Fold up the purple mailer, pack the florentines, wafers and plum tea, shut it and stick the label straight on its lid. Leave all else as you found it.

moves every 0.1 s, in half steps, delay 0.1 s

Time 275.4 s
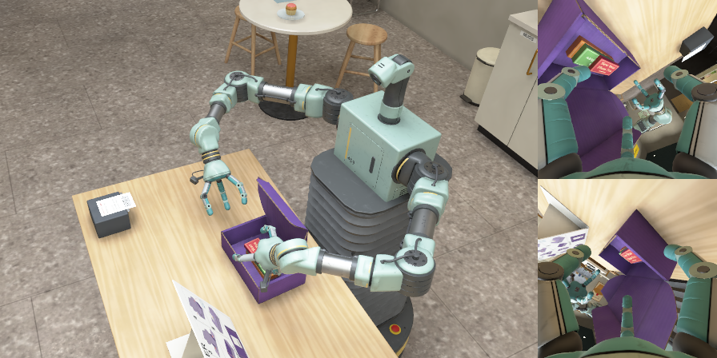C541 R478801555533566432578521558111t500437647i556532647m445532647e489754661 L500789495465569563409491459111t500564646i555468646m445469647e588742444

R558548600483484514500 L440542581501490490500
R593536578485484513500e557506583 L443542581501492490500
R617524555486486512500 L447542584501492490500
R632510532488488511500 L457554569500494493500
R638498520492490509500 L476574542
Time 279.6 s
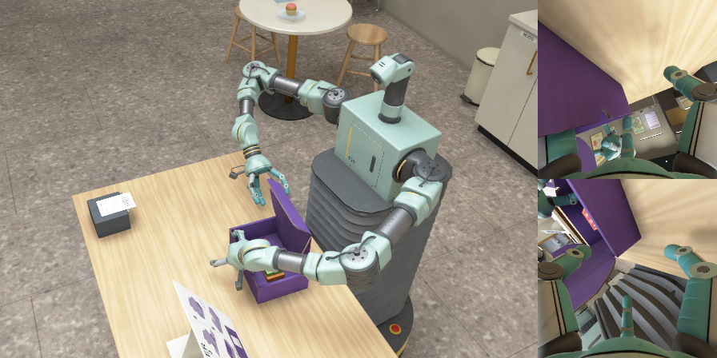C541 R513808569535558427563543565111t500437647i556532647m445532647e502756680 L484820516468573561412501452109t500563646i554469647m445469647e567758457

R499498498 Li520500497
R496498498 L500512496 B498502498
R491498496500498500500 L495512496500498504500 B497505495
R486498496500496500500 L493512495 B495508493
R481498495 L492512493500496504500 B494510491
R476498495500496500500 L486512492i520500496 B492511490
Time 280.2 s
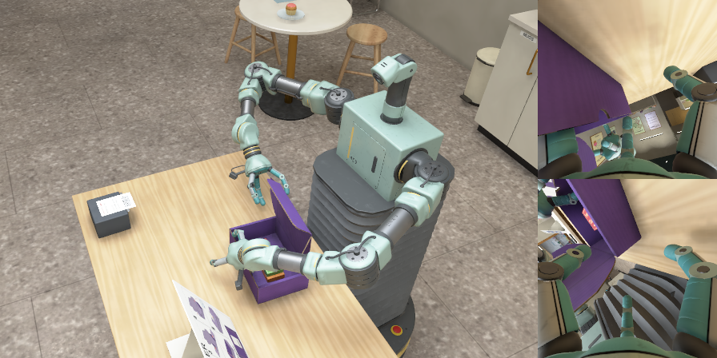C541 R513808569536558427563543565111t500437647i556532647m445532647e505757679 L484820516468573561412501452109t500563646i554469647m445469647e567758457

R473498497501496502500 L485512490502496503500 B492513489
R473496497500494500500 L483512491500496504500i521500496 B491513489
R470498496500494500500 L484512488500494504500 B492513488
R472498495500494500500 L484512488i521499496 B492512489
R473498497 L485512490499496503500 B493512490
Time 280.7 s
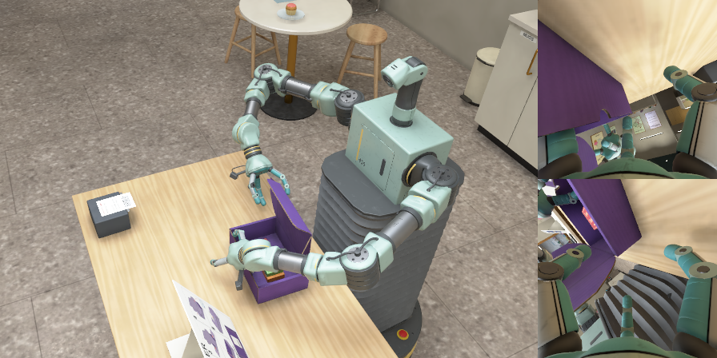C541 R513808569536558427563543565111t500437647i556532647m445532647e514757677 L484820516468573561412501453109t500563646i554469647m445469647e567758457

R479498496 L488512491i522499496 B494510492
R485496495500498500500 L493512492500498504500i522499496 B495507493
R491498496 L496512493500498504500 B497504496
R495498499500498500500
Li522498495
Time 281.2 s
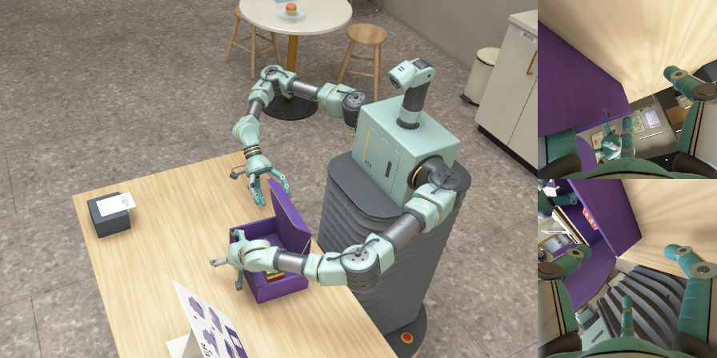C541 R513808569535558427563543565111t500437647i556532647m445532647e518758676 L484819516468572561412501452110t500563646i555469647m445469647e567759457

hold
hold
hold
R491496489502510496500 L503502498500500500500
R479494480505520493500 L503508498
R471492473506526490500 L502512499
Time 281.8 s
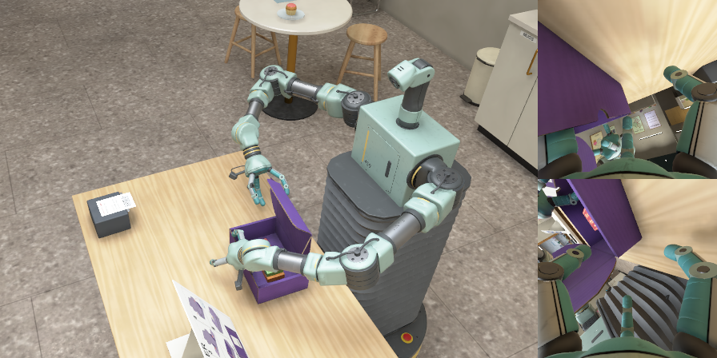C541 R512808568534558426565542563111t500437647i556532647m445532647e517758675 L484819517468573561412502452111t500563646i557469646m445469647e567758458

R469492474504526491500 L504518495i519498496
R462494474503518494500 Li518498496
R454496473
R455498478
R464500482 Li518498497
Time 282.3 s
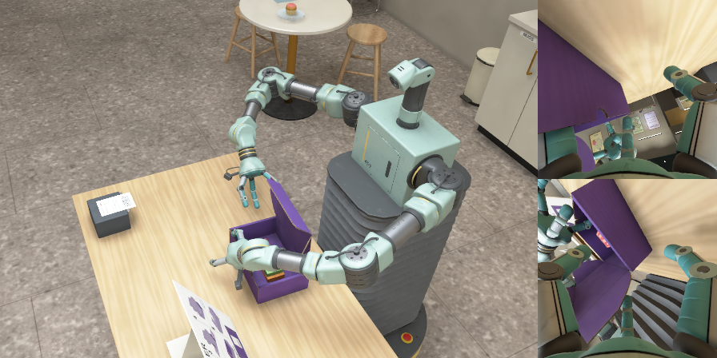C541 R503807563527559424575537555111t500437647i556532647m445532647e514758670 L484819516469573561412503452111t500563646i556469646m445469647e567758458

R470502485
R475502480m501498500
R477502476
R480500470m503495500
R485498467m503493501 Li518498497
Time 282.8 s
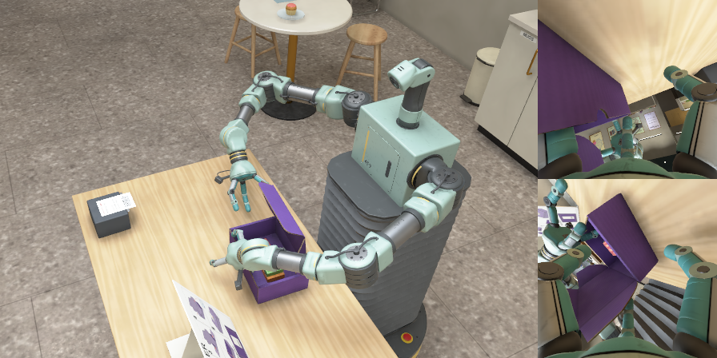C541 R497808559527559424575537555114t500437647i556532647m443536646e511760666 L484820516469573561412503452111t500564646i556468646m445469647e567758458

R491496461m503493501
R501494458m502492501
R508492454m501492501
R516492456
R518492464m498492501
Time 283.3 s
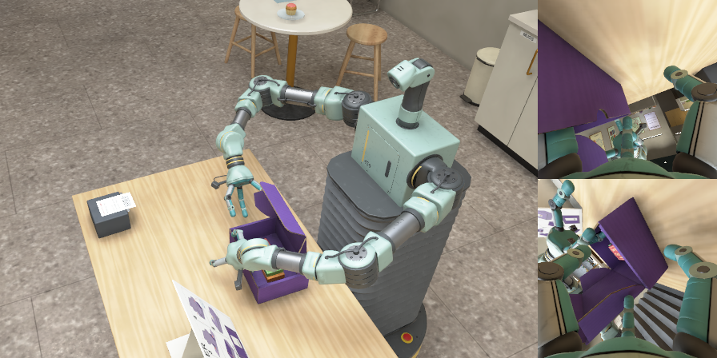C541 R496807551527559424575537555110t500437647i556532647m448533646e507760659 L484820516469573561412503452111t500564646i555468646m445469647e567758458

R507496492
R493500525m496496500
R496502558m496499500 Li518498497
R509500571m496501500
R515498554
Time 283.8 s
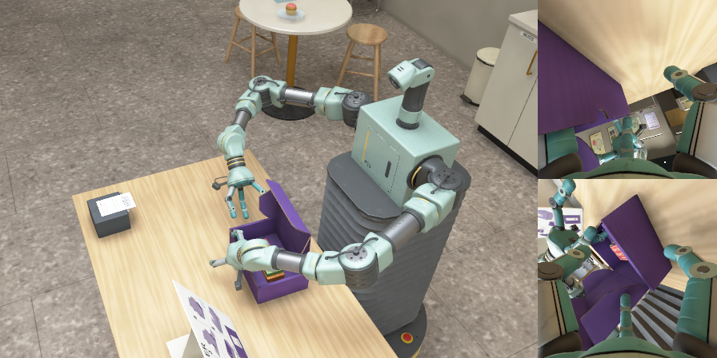C541 R496807554527559424575537555109t500437647i556532647m446526647e510760664 L484820516469573561412503452110t500564646i555468646m445469647e567758458

Rm499504500
R503498505m501504499
hold
hold
R509490508504504495500m500501500 L504496500
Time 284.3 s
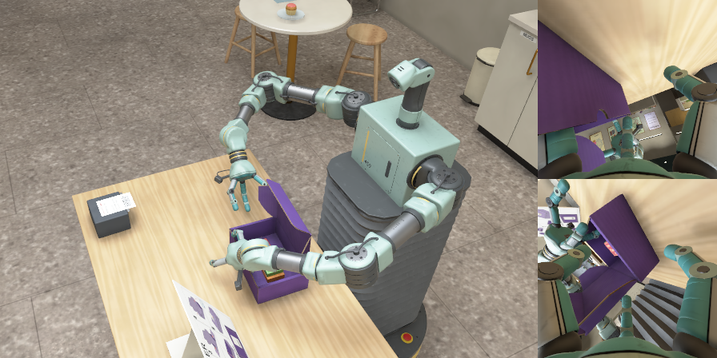C541 R498807560527559424575537555111t500437647i556532647m445531647e512759667 L484820516469573561412503452110t500564646i555468646m445469647e567758458

R517484518507510492500 L507476500
R523478524508514486500 L510444501
R527476523510514485500 L514414501i512498497
R531476521510514485500e513478518 L518392499i494500501
R532476519510514485500e511478515 L520392491i486501502
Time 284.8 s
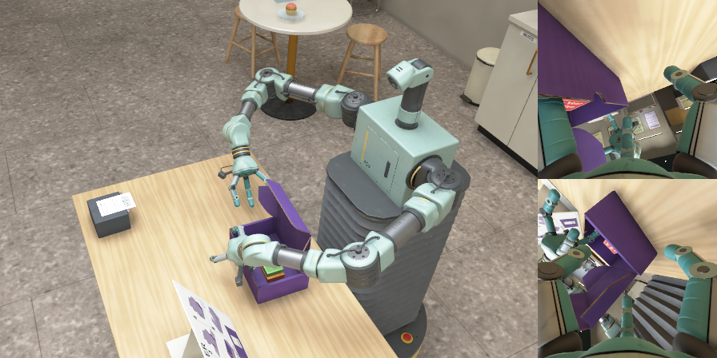C541 R501804564526561425582528550111t500437647i556532647m445532647e515756672 L485810516468573561412502452121t500564646i572467644m445469647e569750455

R531476517510514485500 L524414454502498499500i485501502
R530478515510514485500 L530440416504496495500
R530478513510514485500 L542458388505494493500
R530478508510514485500 L554460381504494491500
R532478507510514485500 L568460389504494491500
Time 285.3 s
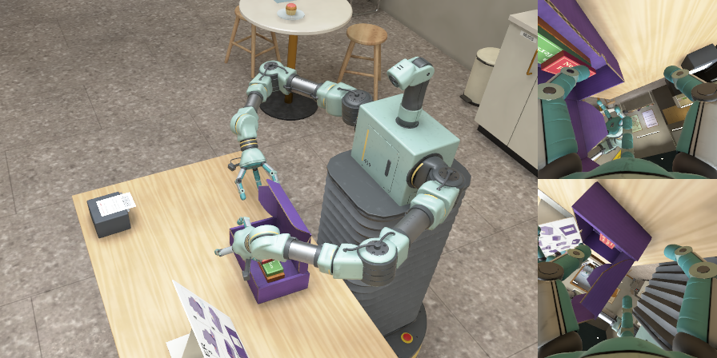C541 R507800567524563427589515542111t500437647i556532647m445532647e518752676 L491795503468572561414505450111t500564646i556468646m445469647e579743446

R531478505510514485500 L580460398504494491500
R533478504510514485500 L593464409504494491500
R531480501510514485500 L600462417505494493500
R531480498512514484500 L608466426504494491500
R530480496510514485500 L614466437506494490500
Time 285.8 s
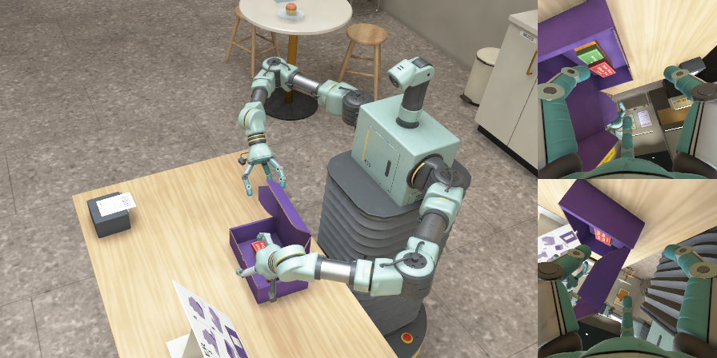C541 R513796569524566429594502533111t500437647i556532647m445532647e519749678 L509787482470572562417512446111t500564646i556468646m445469647e600739434

R528480493510514485500 L621470449506494490500
R527480491510514485500 L627474464506494490500
R528480488510514485500 L630480485505494488500
R527482487510514485500 L628486509505494488500
R526482485510514485500 L614500545506492487500
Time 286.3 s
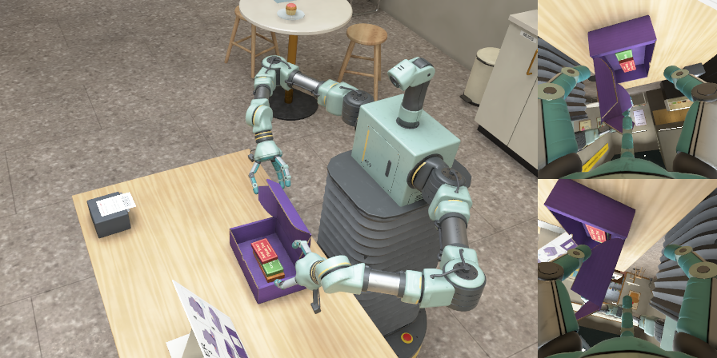C541 R519792567524569432597488522111t500437647i556532647m445532647e518748676 L536782473472572563421520442111t500564646i556468646m445469647e625738428

R523482484510514485500 L593512573506492487500
R521482481510514485500 L559520586505494488500e527504498
R519484480510514485500e477482472 L529522582504496491500e494500501
R518484476509514483500 L510520570503496494500
R516484475508514486500 L503516558
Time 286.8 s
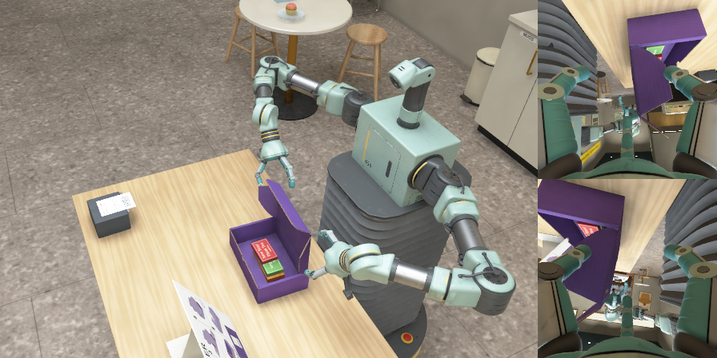C541 R524789563525571434597476510111t500437647i556532647m445532647e514745671 L551785488474572564426528439111t500564646i556468646m445469647e632739428

R512488481506510490500 L503508537
L504504519502500499500
hold
hold
hold
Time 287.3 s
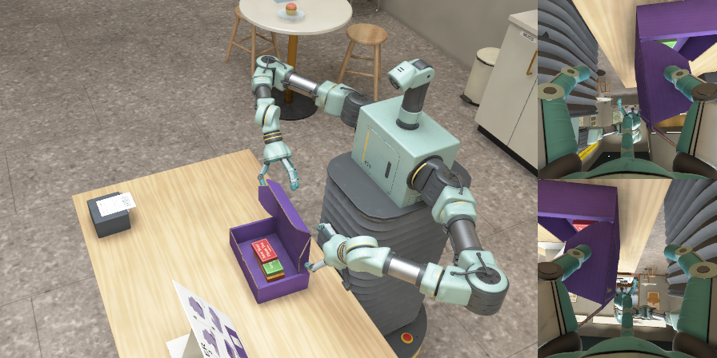C541 R525787560525572435595470504111t500437647i556532647m445532647e512743669 L551787494475572565427530438111t500564646i556468646m445469647e630739428

hold
hold
R499496482501502497500 L492496507501496497500
R498496464503504494500 L482496513501494495500
R491496452503506494500 L469496518502492492500
R486498452503506494500 L463498519503494494500
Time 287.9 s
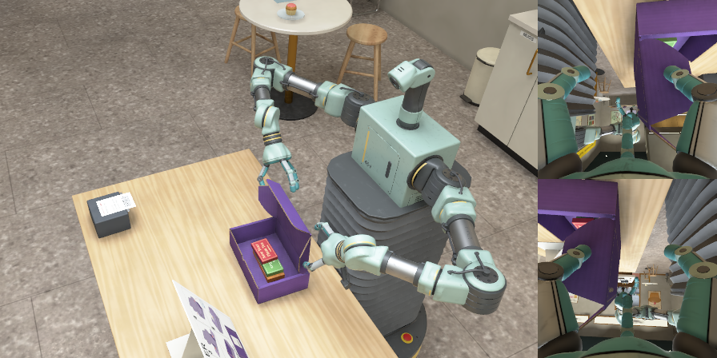C541 R524787554526572436595467501111t500437647i556532647m445532647e508743663 L547787496475572565430533436111t500563646i556468646m445469647e627738428

R488500456503506494500 L462500522503494494500
R493500456502506492500 L465500527503494494500
R497500458503508489500 L468498528504490491500
R494500462503510489500 L471498526505488488500
R489502469505512485500 L471502517505486485500
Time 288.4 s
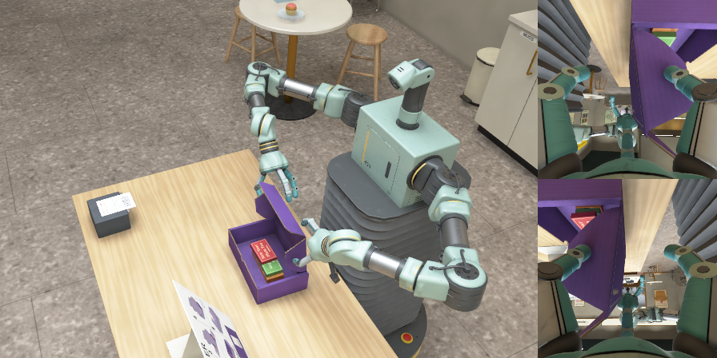C541 R522787546527572436592461496111t500436647i556532647m445532647e503743654 L540787501475572565436539433111t500564646i556468646m445469647e617737429

R483504475505514485500 L470506508505488485500
R479508480506514483500 L470510501506488483500
R478510482506514483500 L474510499506488483500
R478512485506512483500 L476512498506486483500
R479514487507512484500 L476514498506486483500t500499501m499500500
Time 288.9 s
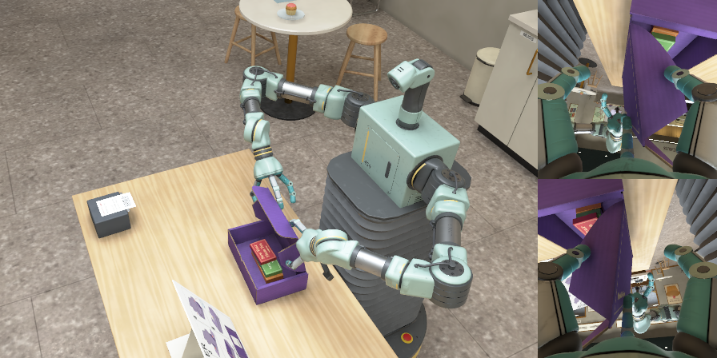C541 R518789541529572437586451484112t500436646i556532647m445533647e501744649 L534789501478572566449549429111t500564646i556468646m446468647e610737431

R480516489507512484500 L476516495506486483500
R481518488507514484500t500501500 L476516495506488483500
R481520490508514482500 L478518494506486483500
R481520490508514482500m500498500 L478520494505486481500t500498500
R478522494510516481500 L481522490505484481500m500502500
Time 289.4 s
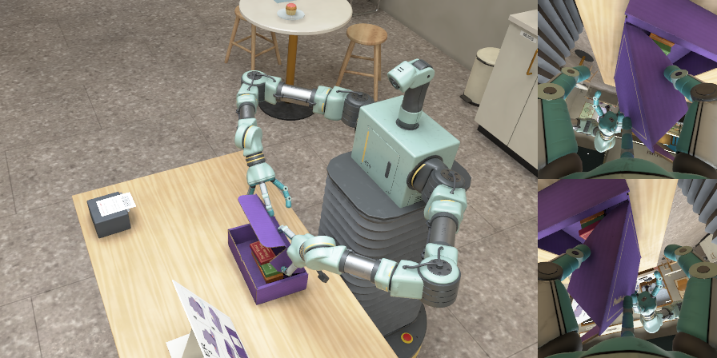C541 R513793539532572438577442473112t500436646i556532647m445533646e500747646 L529793499481572567463558427112t500564647i556468646m445467646e604739433

R480520498510516481500t500502501 L481522488505484481500
R485516502 L490514490505488485500
R494506501503506494500m500497500 L495506496
hold
R503498501
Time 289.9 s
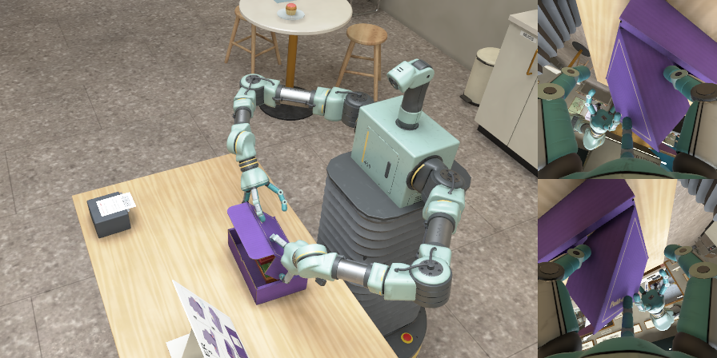C541 R510796539534572439569437465111t500436647i556532647m445532646e499749644 L526796498482571568475563427112t500564647i556468646m445468646e602741433

Rt500502500 Lm500502501
hold
Rm499497501 Lt500499500
Lm501503500
hold
R503498501t500502500
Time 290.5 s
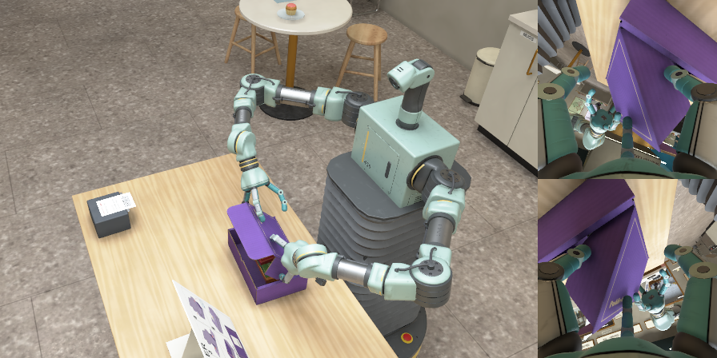C541 R510796539534572439569437465112t500436647i556532647m445532647e500749645 L526796498482571568474563427111t500564647i556468646m445469647e602741433

Rm500497500 Lt500498500
Lm500501500
hold
Lt500498500
R505492509t500502500
R513482523
R516466539m501498500 Lt500498500
R516452551m501501500 Lt500498500
R513442546503494505500t500499500m500502500e515460533
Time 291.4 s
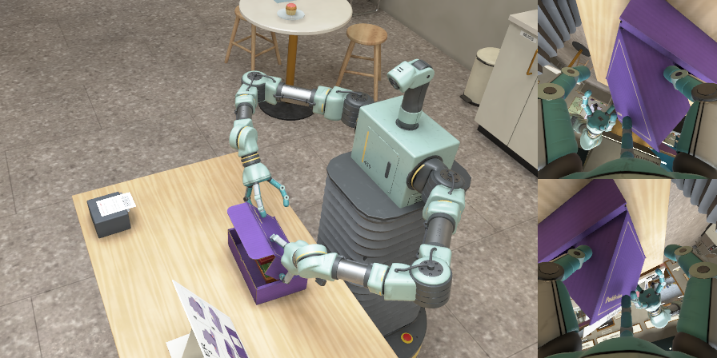C541 R512792544533572439569437464110t500438647i556532647m445530647e502747650 L526796498482571568474563427111t500563646i556468646m446468647e602741433

R510436525508486514500e503446501
R507438500513476523500 Lm499502499
R506442487516472528500
R507450484515470530500
R507458484516470532500 Lm499502500
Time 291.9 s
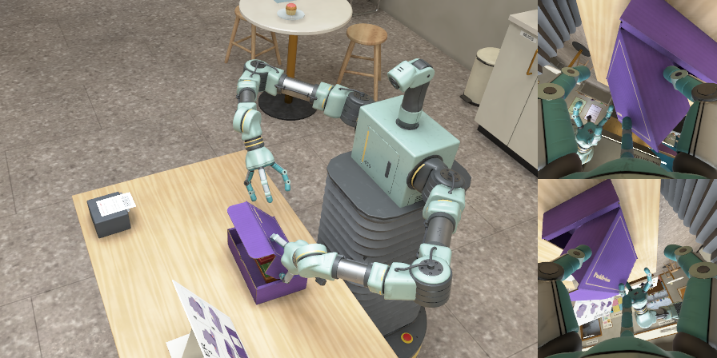C541 R513780546530581450583452472111t500437647i556532647m445531647e501734646 L526796498482571568474563427111t500563646i556468646m445468646e602741433

R509466483516470532500
R507472480516472532500 Lm499503501
R506478478515472530500
R504484475515472530500 Lt500500501
R505490472515470530500
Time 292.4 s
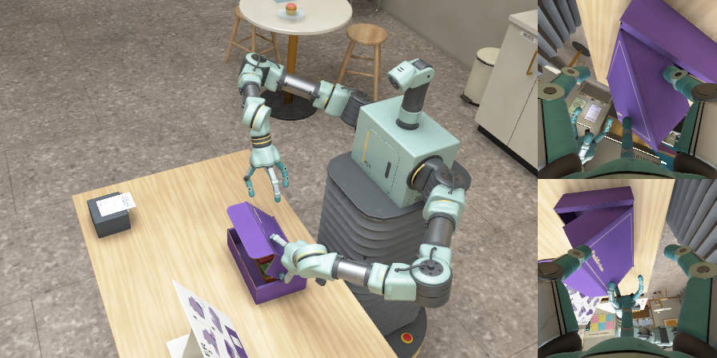C541 R514775541517593467597478489111t500437647i556532647m445531647e500722633 L526796498482571568474563427111t500563647i556468646m445468647e602741433

R503496468515470530500
R501502462515472530500
R497504458515472530500
R496508454516472532500
R493510448516472532500 Lt500500499
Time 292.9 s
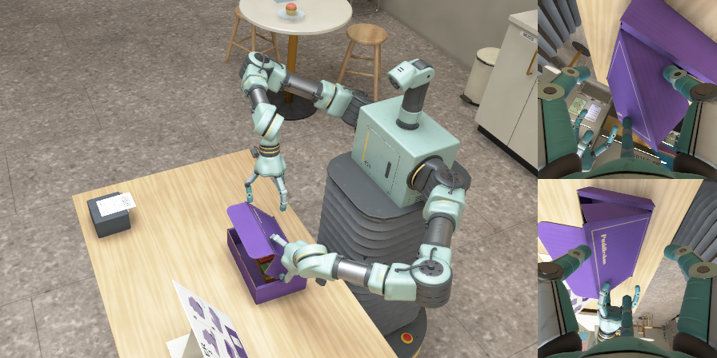C541 R513776534503598479600499507111t500437647i556532647m445531647e502712616 L526796498482571568474563427111t500563647i556468646m445468647e602741433

R492514442516472532500
R488516435515470530500 Lm500503500
R485516430515470530500
R481518423515470530500
R484514433511476526500
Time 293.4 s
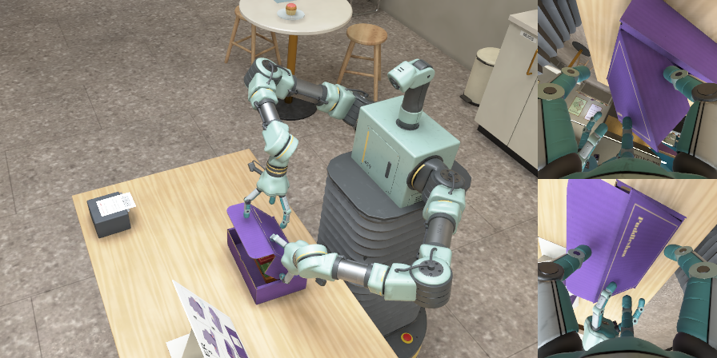C541 R509780518482598491592520532111t500437647i556532647m445531647e507707594 L526796498482571568474563427111t500563646i556468646m445468647e602741433

R490508459
Lm500504500
R499498503499500503500
hold
hold
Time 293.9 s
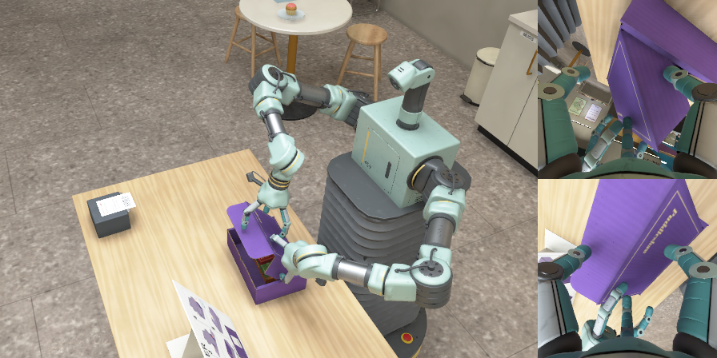C541 R508781514477597491590525536111t500437647i556532647m445531647e510707587 L526796498482571568474563427111t500563646i556468646m445469646e602741433

R488512523498500504500
R475526540495498507500 L502498499t500500501
R471536542496500509500 L507494492m500502501
R480534521 L513488483
R492528493500500500500 L524478470
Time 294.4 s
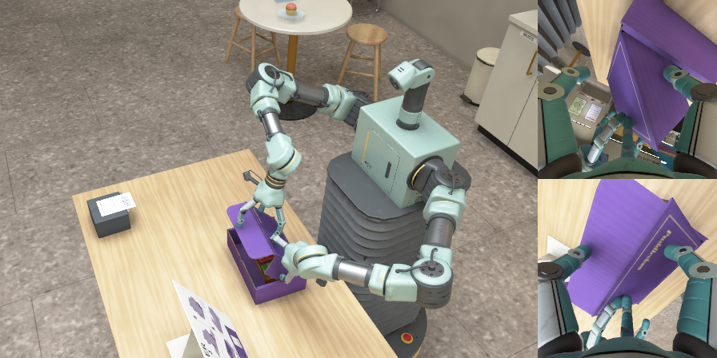C541 R503786520473596489589529536111t500437647i556532647m445531647e507709592 L527796496482571568474563427111t500563647i556468646m445470647e603740433

R498524473503500494500 L535470461m500499500e535484489
R503516466 L543458459
R509508467501500495500 L548456468497500499500
R509502479m500499500 L562480499485498497500m500499499
L571510535470496496500
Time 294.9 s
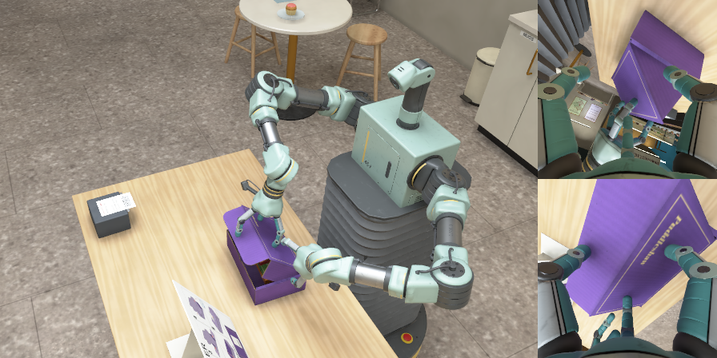C541 R504789513477597491590525537112t500436647i556532647m445532647e507712586 L538790489482574565476560424111t500563647i556468646m445469647e614736430

Ri499499500 L570532566459496496500m500499500
L560538581456496495500
L545538590454494496500
L532538592456494495500
L520538595457494497500e370432571
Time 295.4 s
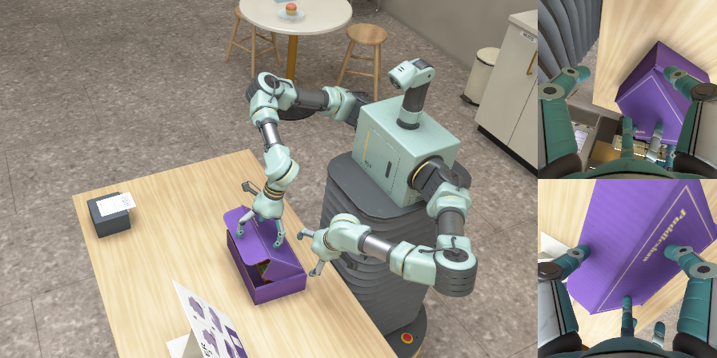C541 R504789513476597490590525536112t500436647i556532646m445532647e507712586 L548798504483590539480536409111t500563647i556468646m445468647e607725434

L508538594457494497500e347440595
L495542591457492497500e335450618
Ri499499500 L484546585457492497500
L474554575457492497500
Rt500501500 L467558563457494497500
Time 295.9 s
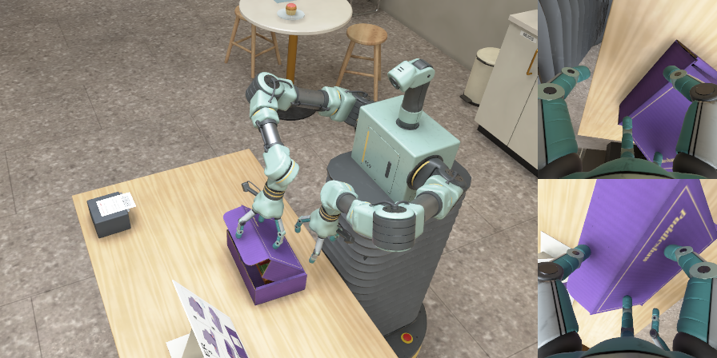C541 R504789513476597490590525536112t500436647i555532646m445532647e507712585 L546809523484599504485502401111t500563647i556468646m445468647e573715459

L466560538469496499500e407534600
L469554514484498500500e450556541
Ri499499501 L477540497
L484522493
L493508495
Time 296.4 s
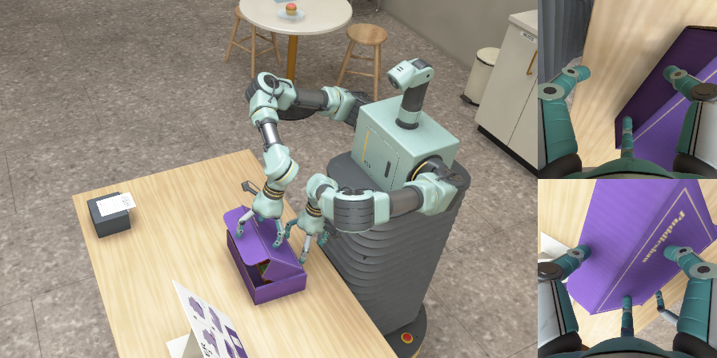C541 R504789513476597490590525536111t500437647i555532647m445532647e507712586 L540819525485599494487492401111t500563647i556468646m445468647e560723471

hold
hold
hold
hold
R500504500504500491500
R496508498509500479500
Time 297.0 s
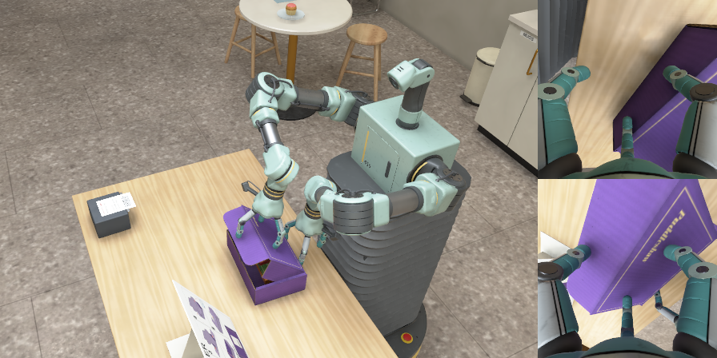C541 R504789513477597491590525537111t500436647i555532647m445532647e507713585 L540819525485599494487492401111t500563647i556468646m445468647e560724470

R495512499511502471500i499498500
R494514497511502466500
R497518499513502462500i500500499
R500524500515500461500
R509530504512500468500
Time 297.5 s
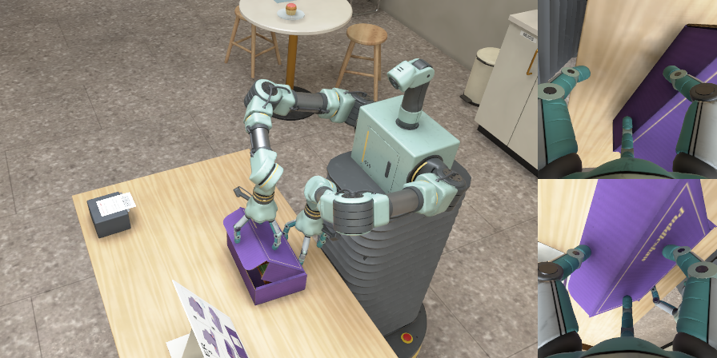C541 R504793513499600499593501537110t500436646i554531647m445532647e506720581 L540819525485599494487492401111t500563647i556468646m445468647e560724470

R516532507509500479500i501501500
R525532511504500491500
R528530512t500503501
R527528510501500497500
R518526508503500494500t500505501
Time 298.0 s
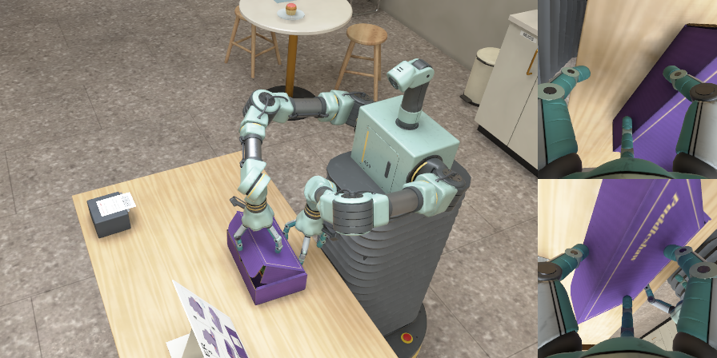C541 R507799514510599504592489537113t500433646i555532646m445532647e505725581 L540819525485599494486492401111t500563647i556468646m445468647e560724470

R509524504505500485500t500506501 Lt500501499
R500522500509500479500t500507501
R497516499507500480500t500508501 Lm499501499
Rt500508501
Rt500508501
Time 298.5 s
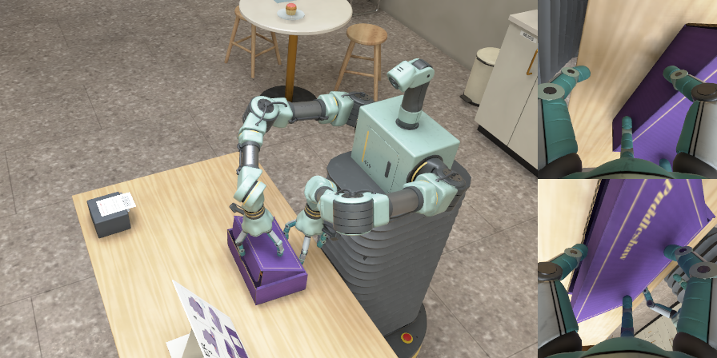C541 R507804514520598508591478536112t500434646i555532646m445532647e505730578 L540819525485599494486492401110t500563646i556468646m446468647e560724470

Rt500508501
Lm498501500
hold
Lm497502500
hold
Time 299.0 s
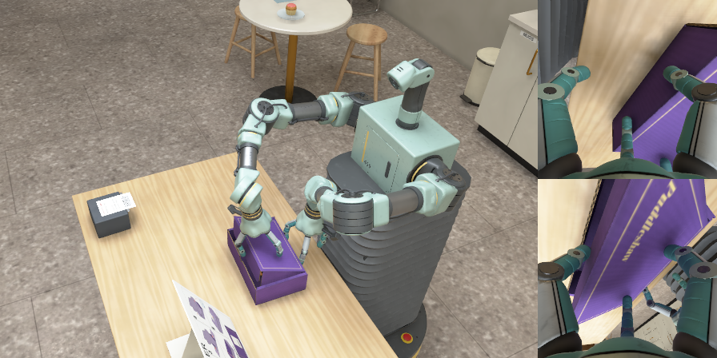C541 R507804514521597508591478536111t500437647i555532646m445532647e505730578 L540819525485599494486492401110t500563646i556468646m446468646e560724470

R506500503500500500500 Lt500502500
R501500502499498505500
R496500500497498511500t500505500 Lm497501500
R493502500493498520500 Lm497501500
R492506498490500527500t500504500 Lm497501500
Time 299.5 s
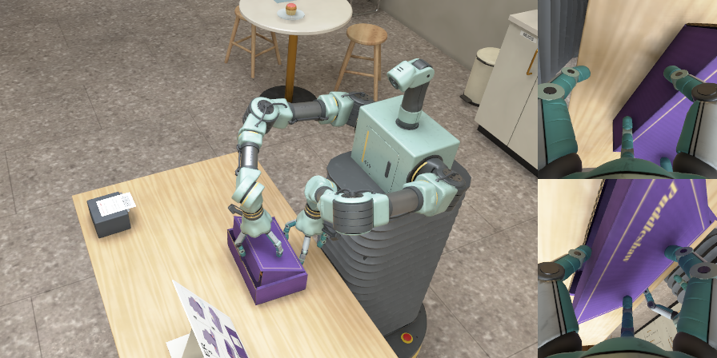C541 R506804514514599505592485537112t500438647i555535646m444534646e505729578 L540819525485599494486492401111t500564646i556468646m445468647e560724470

R493512500491500528500
R495516499492500523500t500504500i500495501m501496500 Lt500501501
R496520500494500517500 Lt500500501
R498522501495500512500t500503500i499494501m501495500
R502522503m501495501 Lt500499500
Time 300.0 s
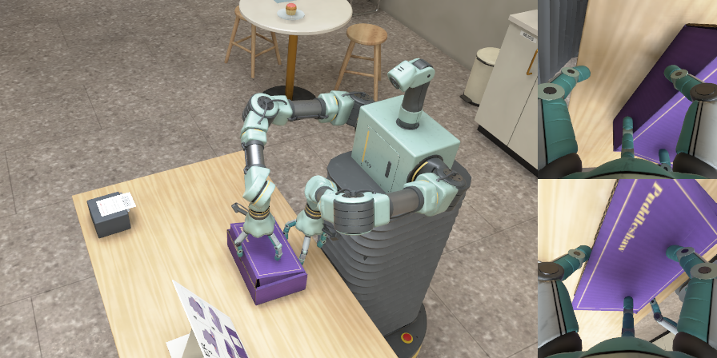C541 R505807513502600501593498538113t500438647i556534646m445534646e504728580 L540819525485599494486492401112t500564647i556468646m444469647e560724470

R506520503t500503500i498494501m501494501
R509518504500500500500i498494501 Lt500499499
R510514506 Lm499501500
R507508505
R505504504500500500500t500500501i498499500m502499500
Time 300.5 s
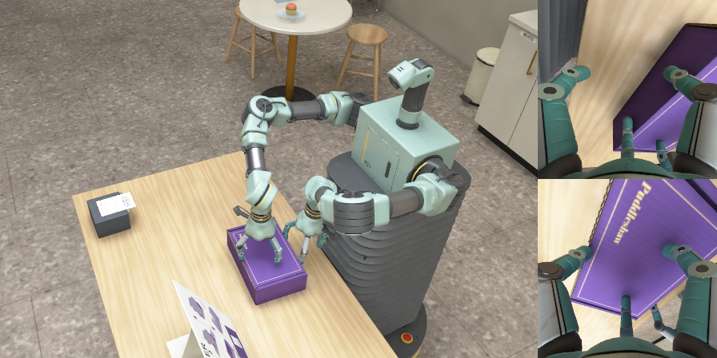C541 R506810514502600501593498538107t500440647i555528647m444528647e504730581 L540819525485599494486492401111t500563646i556468646m445469647e560724470

Rt500497500m502501500
Ri498501500 Lm499500500
Rt500497499i499502500m502502500
R503500501t500504500i494501500m507500500 Lt500496500i495503500m503502500
R503488501t500513500i488497500m513497500 L509492504t500489500i489507500m510506500
R502472503m512496500 L516482504t500489500i489507500m510506500
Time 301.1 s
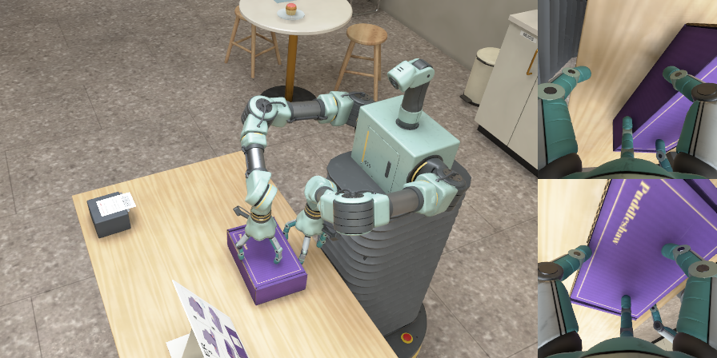C541 R506810514502600501593497538100t500442647i551528647m449528646e504730581 L540819525485599494486492401102t500559646i551470646m448470647e560724470

R498444513t500501500i489495500m511494500 L523454500t500492500i489507500m510506500
R495426528t500491500i489494500m511494500 L526426492t500496500i489506500m510506500
R493432560t500491500i489494500m511494500 L522406478t500497500i489506500m510506500
R492452590t500498500i493497500m506497500 L517402462502502499500t500495500i490506500m511506500e569430456
R492468613t500518499i485492496m515491496 L512418437507512500500t500490500i490506500m511506500
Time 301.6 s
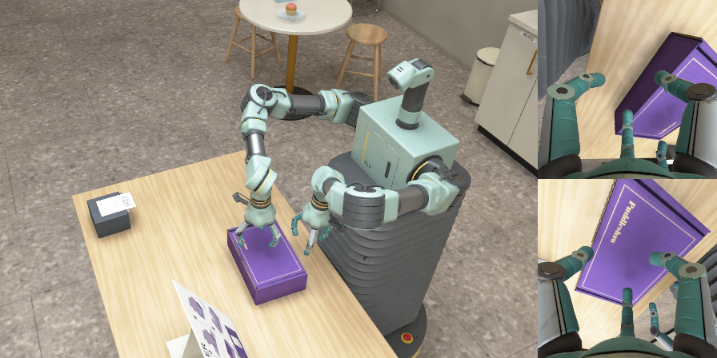C541 R505798522501600501593498538077t500440647i535520647m465520646e503721590 L544805522485599494486492401071t500549646i535480646m463479647e568713466

R491474621499500503500t500506500i497499500m502499500 L507436415514524501500t500488500i490506500m511506500
R493474620t500510500i499499501m501499501e492472613 L504452399520532502500t500488500i490506500m511506500
R494476617t500512500e499474614 L503458392523536503500t500488500i490505500m511506500
R495474616500502500500t500512500 L504458391524538505500t500488500i490505500m511506500
R494476614t500504500i495497499m505497499 L504458394521538504500t500488500i492505500m505503499
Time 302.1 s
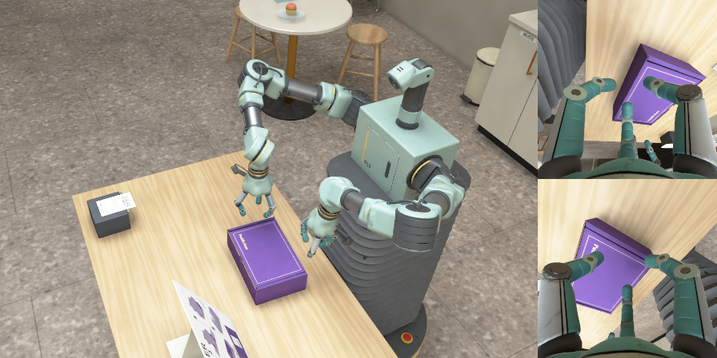C541 R503793547500600500593500538058t500460647i531518647m469518647e501715616 L545793502484598511465505406036t500530646i520488646m479488647e596712443

R496482581t500514496i479488492m521488492 L502456395521538504500t500488500i496502500m505503499
R499490542t500503500i501500500m499501500 L501460402521536504500t500497500i499501500
L501472430515526503500t500493497i489506495m513508495
Rt500496502 L501486462t500497500i498501500m502501500
Rm495503501 Lt500491497i490506495m508505496
